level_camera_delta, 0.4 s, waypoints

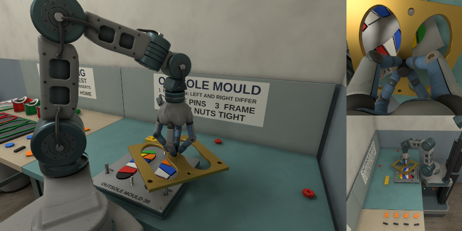R 6 327 595, 0 100 0, 97 0 -24, 19, tips 0 -19 154, 18 0 154, 0 18 154, -19 0 155. Base. Camera 450, 0 34 94, 100 0 0

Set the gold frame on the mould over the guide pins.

R456497516500555501485t500524485i464500473m500464472r539500470 B500500500
